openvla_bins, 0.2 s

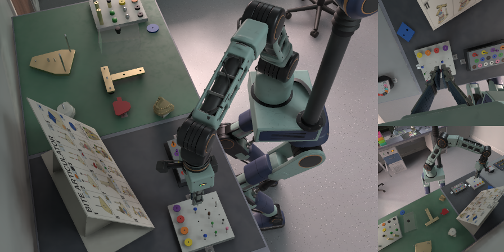R 19 191 1116, 1 60 80, -31 -76 57, 6. Base. Camera 1138, -1 -59 -80

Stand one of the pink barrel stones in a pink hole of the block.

125 97 146 128 128 128 7 128 128 128
